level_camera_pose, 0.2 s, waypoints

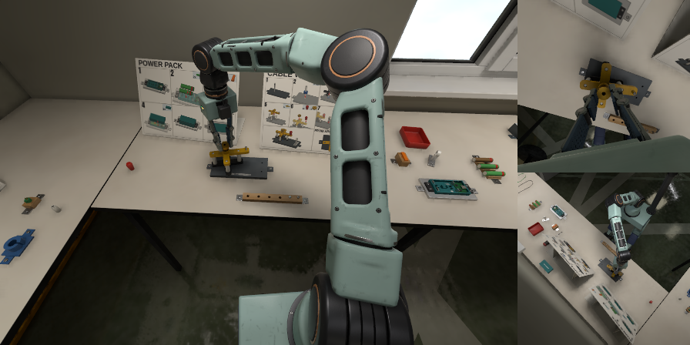R -116 501 560, 0 100 0, 85 0 52, 27. Base. Camera 1427, 0 76 65, 100 0 0
R471625390500600500585500552027 B500500500

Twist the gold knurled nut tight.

R471625390500600500597500522001
